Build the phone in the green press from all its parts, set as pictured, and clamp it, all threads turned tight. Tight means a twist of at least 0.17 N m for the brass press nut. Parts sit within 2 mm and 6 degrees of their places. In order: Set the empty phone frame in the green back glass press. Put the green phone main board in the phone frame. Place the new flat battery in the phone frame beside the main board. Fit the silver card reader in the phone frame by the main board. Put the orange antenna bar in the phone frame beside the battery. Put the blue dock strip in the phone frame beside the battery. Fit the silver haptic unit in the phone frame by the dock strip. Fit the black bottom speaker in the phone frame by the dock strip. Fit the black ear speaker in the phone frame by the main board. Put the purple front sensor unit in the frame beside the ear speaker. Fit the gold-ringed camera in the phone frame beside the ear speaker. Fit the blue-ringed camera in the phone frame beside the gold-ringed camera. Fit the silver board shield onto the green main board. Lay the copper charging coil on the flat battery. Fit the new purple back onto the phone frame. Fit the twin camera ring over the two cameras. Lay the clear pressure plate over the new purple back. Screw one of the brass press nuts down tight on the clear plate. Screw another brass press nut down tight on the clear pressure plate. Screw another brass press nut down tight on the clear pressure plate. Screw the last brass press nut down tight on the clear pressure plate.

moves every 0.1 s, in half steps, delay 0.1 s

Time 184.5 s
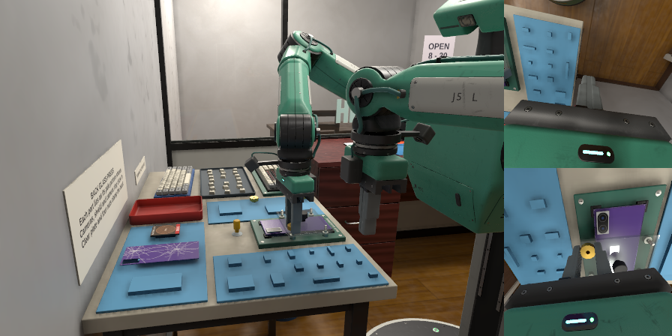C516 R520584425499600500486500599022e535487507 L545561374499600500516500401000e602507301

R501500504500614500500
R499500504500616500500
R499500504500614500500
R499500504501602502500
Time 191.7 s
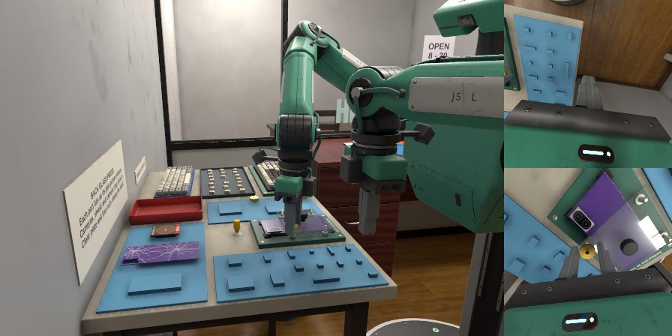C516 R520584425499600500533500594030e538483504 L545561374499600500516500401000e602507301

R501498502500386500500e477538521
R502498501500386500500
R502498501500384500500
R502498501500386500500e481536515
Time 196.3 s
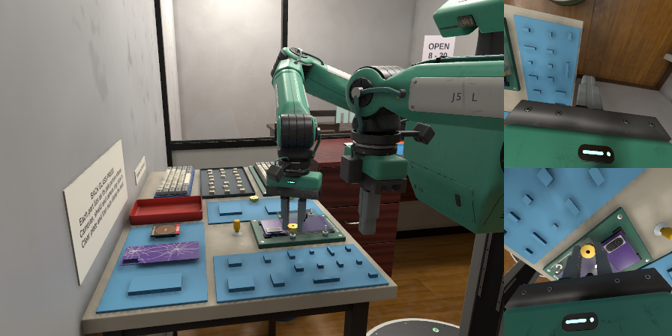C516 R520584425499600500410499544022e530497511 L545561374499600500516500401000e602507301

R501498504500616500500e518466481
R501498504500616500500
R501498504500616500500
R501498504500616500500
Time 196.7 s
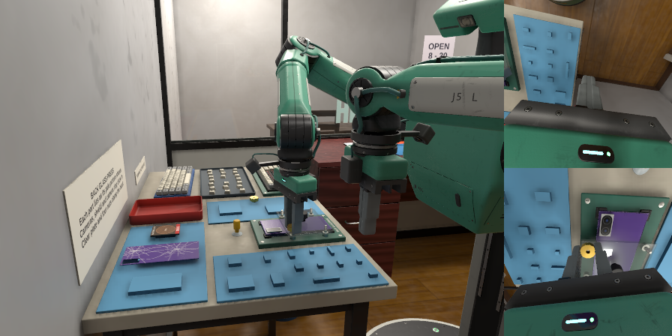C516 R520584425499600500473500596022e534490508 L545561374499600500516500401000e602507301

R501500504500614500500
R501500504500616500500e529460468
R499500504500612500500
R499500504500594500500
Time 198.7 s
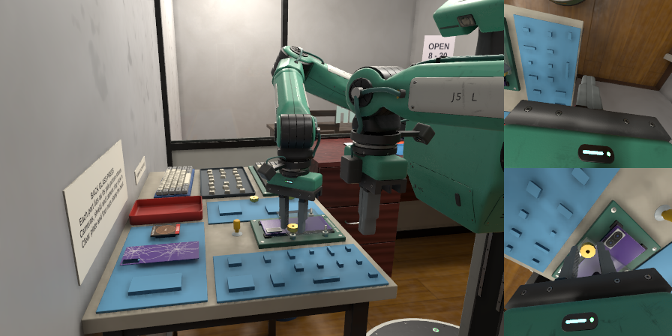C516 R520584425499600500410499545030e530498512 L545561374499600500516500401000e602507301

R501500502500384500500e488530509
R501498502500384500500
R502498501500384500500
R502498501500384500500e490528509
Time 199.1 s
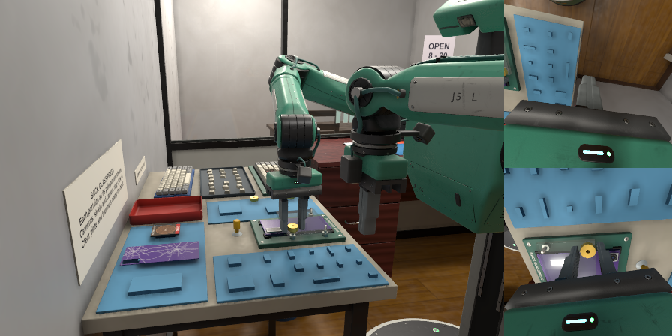C516 R520584425499600500407499463030e527504514 L545561374499600500516500401000e602507301

R502500501500386500500
R502498501500386500500
R502498501500384500500e493524506
R501498502500384500500
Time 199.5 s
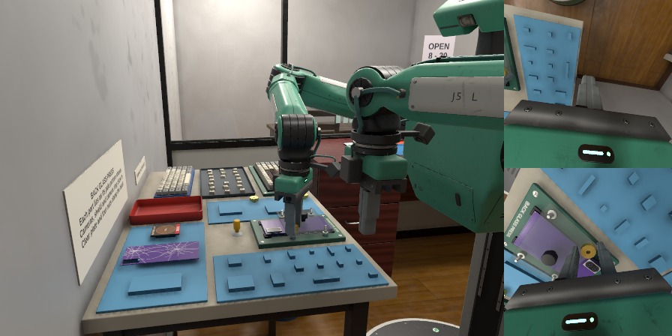C516 R520584425499600500465500406030e525510515 L545561374499600500516500401000e602507301

R501498502500386500500
R501498502500386500500e494524502
R502498501500386500500
R502498501500384500500e496516501
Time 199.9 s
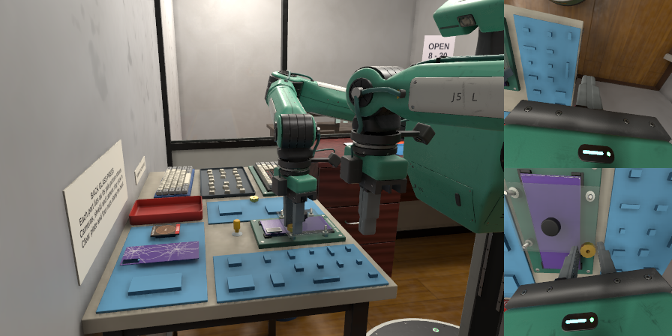C516 R520584425499600500546500411030e524514516 L545561374499600500516500401000e602507301

R502498501501392502500
R501498502501430502500
R502500501500480500488
R501498502500542500500
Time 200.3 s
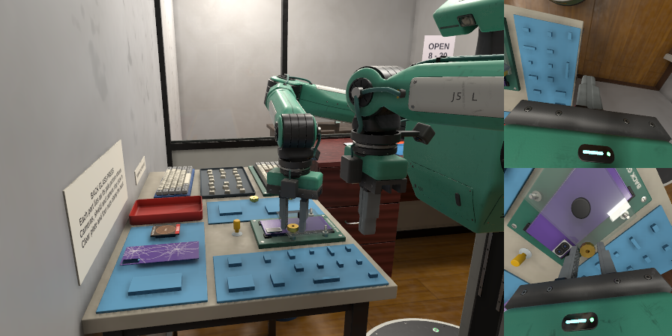C516 R520584425499600500593501463030e524517517 L545561374499600500516500401000e602507301

R502498501500590500500
R502498501498612501500e505480495
R502498501498614501500
R502498501500616500494
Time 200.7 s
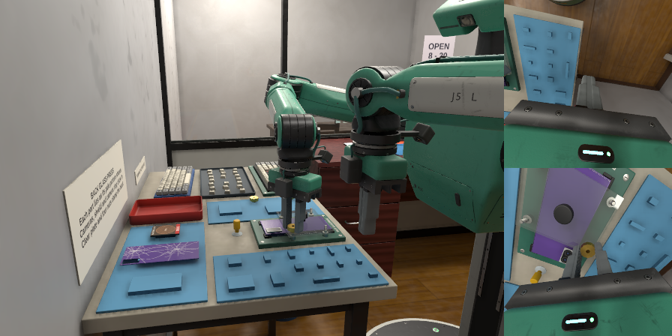C516 R520584425499600500563501422023e524515516 L545561374499600500516500401000e602507301

R502498501499616498500
R502498501499616498500e505480495
R502498501500614500500
R502498501500614500500
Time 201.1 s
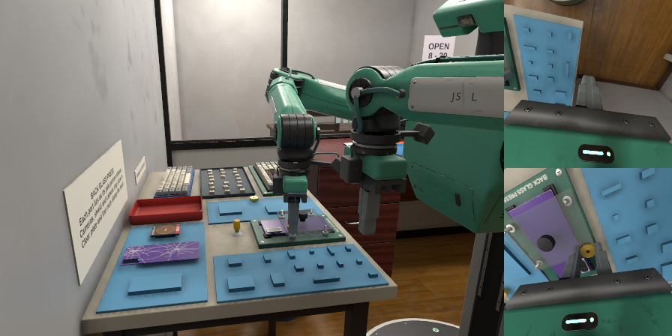C516 R520584425499600500484500401022e525511515 L545561374499600500516500401000e602507301

R502498501498616501500
R502498501498616501500e509476494
R502498501500614500500
R502498501500616500500
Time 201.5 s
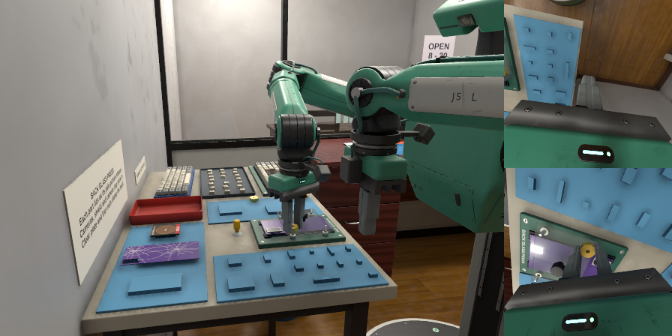C516 R520584425499600500416499446022e527506514 L545561374499600500516500401000e602507301

R502498501498616501500e510474491
R502498501498616501500
R501498502500614500500
R501498502500616500500e513470486
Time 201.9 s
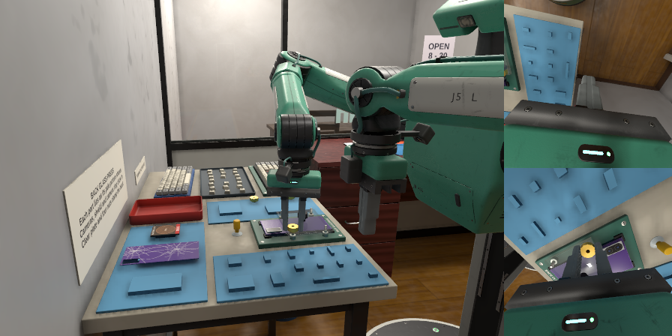C516 R520584425499600500403499526022e529500513 L545561374499600500516500401000e602507301

R501498502500616500500
R501498502500616500500
R501498502500616500500
R501498504500616500500e521462478
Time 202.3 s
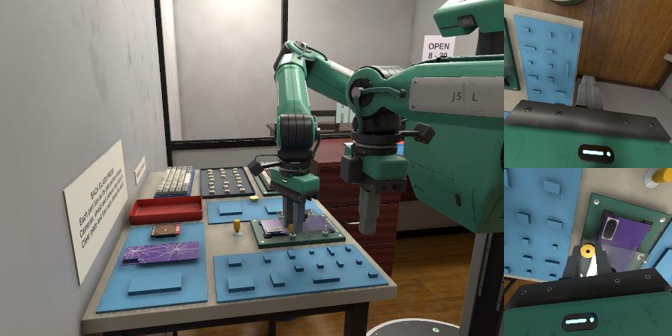C516 R520584425499600500455500589022e532493510 L545561374499600500516500401000e602507301

R501500504500616500500
R501498504501618502500
R501498504500610500500
R501498504500570500492
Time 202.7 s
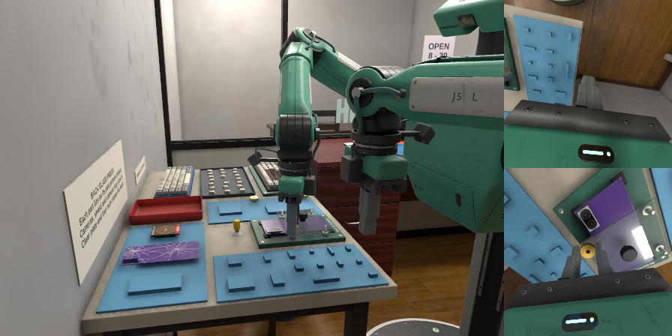C516 R520584424499600499535501594024e537485505 L545561374499600500516500401000e602507301

hold
hold
hold
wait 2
R501498504500526500500
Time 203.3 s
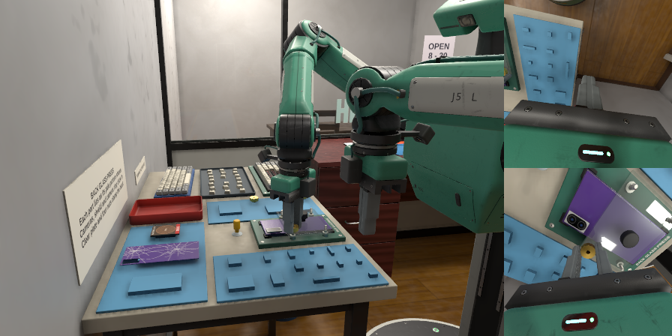C516 R520584425499600499561501579023e539482503 L545561374499600500516500401000e602507301

R501498504500548500500
R503498503500538500500
R502498501
hold
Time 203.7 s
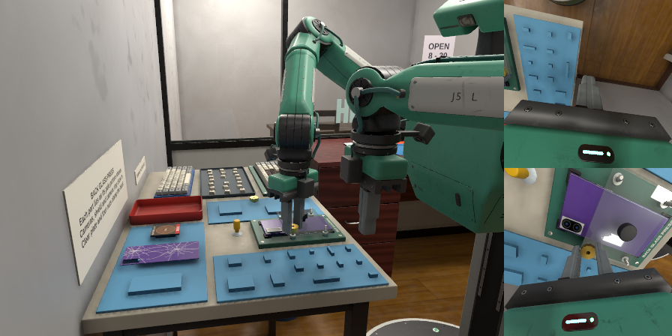C516 R520584425499600499577501564024e540480502 L545561374499600500516500401000e602507301

R502498501500502500500
hold
hold
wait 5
R502498501500538500500
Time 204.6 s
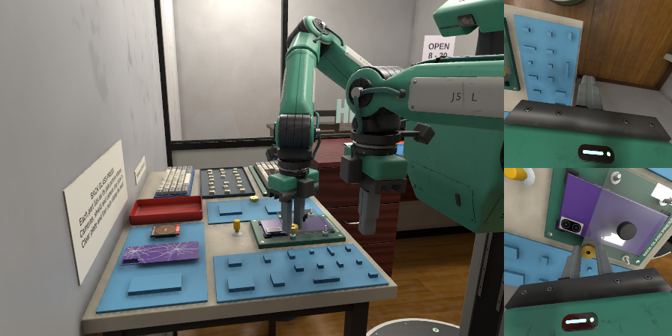C516 R520584425499600500578501563024e540480501 L545561374499600500516500401000e602507301

R502498501500572500500
R502498501500558500500
hold
R501498502500502500504
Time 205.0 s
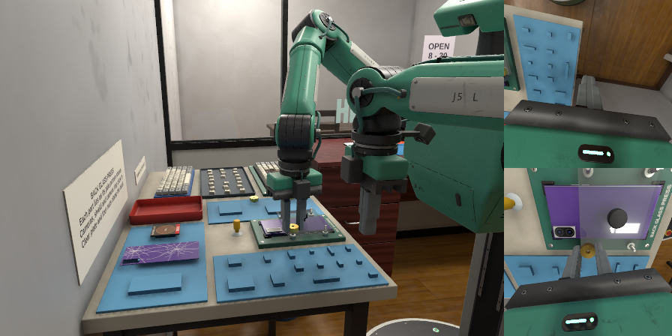C516 R521584424499600500595501533023e543476498 L545561374499600500516501401000e602507301

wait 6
R499498504
hold
hold
R499498504500500500510
R499498504500500500508
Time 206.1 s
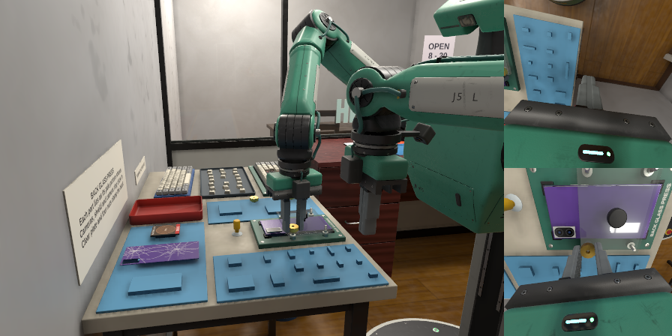C516 R520584424499600500595501533022e543476498 L545561374499600500516500401000e602507301

hold
hold
R502494501
R502484501
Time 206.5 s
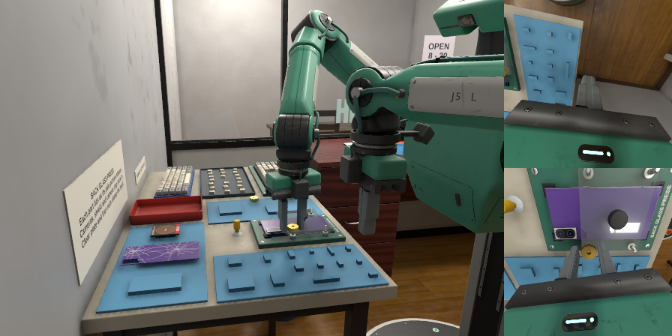C516 R520584425499600500595501532030e543477498 L545561374499600500516500401000e601507301

R502478501
R502476501
R502478508500494500500
R503476518500482500500
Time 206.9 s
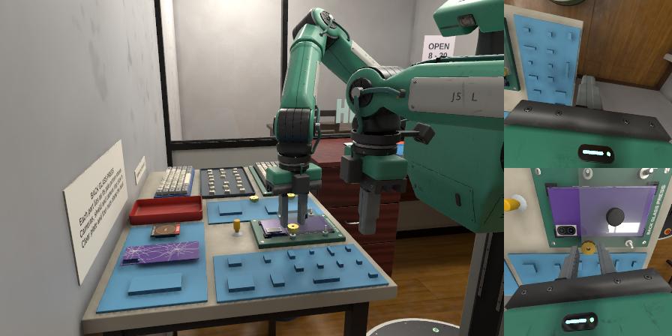C516 R520581425499600500595501533030e544475499 L545561374499600500516500401000e602507301

R504480538500464500505
R506488561500446500500
R507496579498432501500
R507500595500424500500
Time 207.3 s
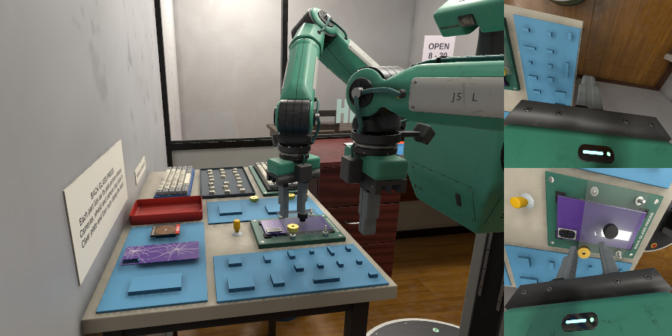C516 R521577432499600500584501554035e544474509 L545561374499600500516501401000e602507301

R508500601500422500500
R509498603500422500500
R509498603500422500500e509524610
R509498603502422499500e514526608
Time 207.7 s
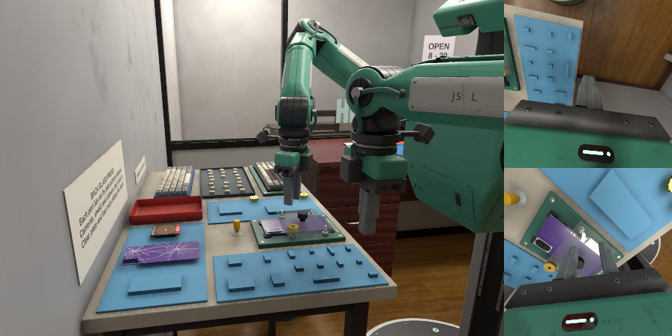C516 R523577452499600499542501591035e543478532 L545561374499600500516501401000e602507301

R509498603502422499500e519532609
R509498603500422500500e527536609
R508500599500422500500e526556613
R507498589500424500500e525568607
